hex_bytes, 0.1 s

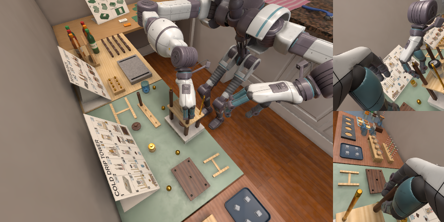R 77 609 413, 4 100 -5, -7 -4 -100, 8, tips 22 42 153, 34 73 155, 9 68 155. L 240 467 320, -34 94 -1, 94 34 1, 69, tips 21 -13 153, 29 -102 155, 5 -103 155. Base. Camera 861, -3 82 58, 100 4 0

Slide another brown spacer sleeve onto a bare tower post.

800800800800800800F097FA7D380D80782780D80080E8068008008008008008006B6800800800800800800800800800800800800
